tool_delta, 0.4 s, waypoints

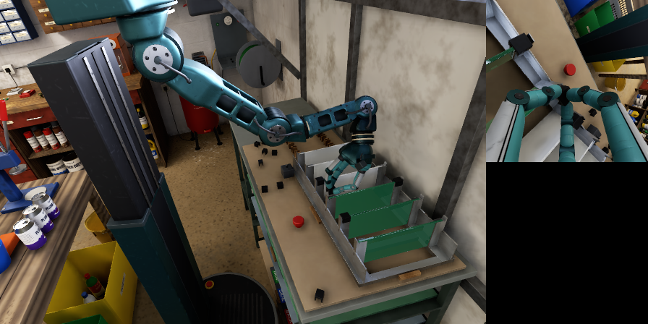R 193 595 679, -59 80 -11, -57 -31 76, 13, tips 0 -18 152, 7 4 149, -15 9 151. Base. Camera 766, -8 57 82, 99 14 0

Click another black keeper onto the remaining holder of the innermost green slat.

R498495503501500502487t499510495i500500500m510489493 B500500500
